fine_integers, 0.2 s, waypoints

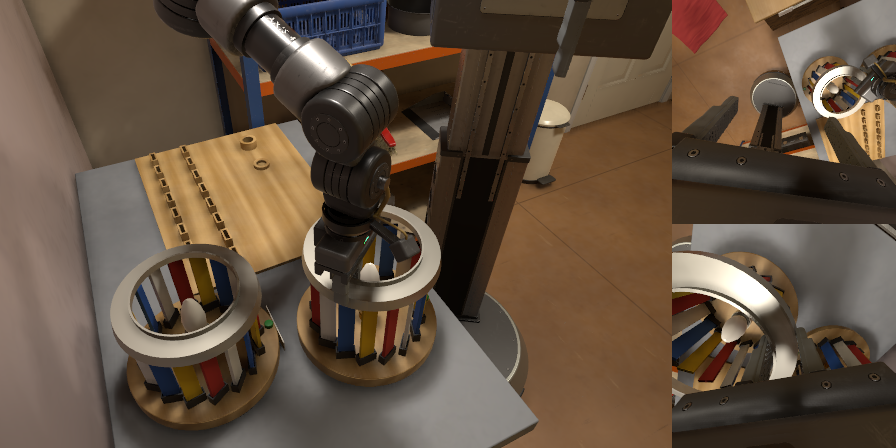R 502 -268 213, 0 0 -100, 95 -30 0, 31. L 457 -1 546, 0 0 -100, 0 -100 0, 110. Base. Camera 954 -221 759, -72 -10 -68, -14 99 0
50164,-26833,21269,25256,18596,-1,3074,45712,-144,54588,-31402,-18,0,11000,0,0,0

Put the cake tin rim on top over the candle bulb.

50186,-26848,20849,25270,18620,-36,2291,45728,-118,54586,-31405,-21,-4,11000,-2,-5,-3
